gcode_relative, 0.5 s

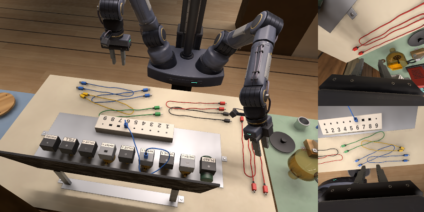R 411 -300 253, 0 0 -100, 0 -100 0, 31. L 666 306 122, 34 41 -85, -76 65 1, 43. Base. Camera 1106 -40 797, -65 -7 -75, -14 99 3

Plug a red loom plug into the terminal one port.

T2 G91 G1 X58.9 Y0.1 Z-31.9 A5.9 B-5.7 C-32.8 S28.0
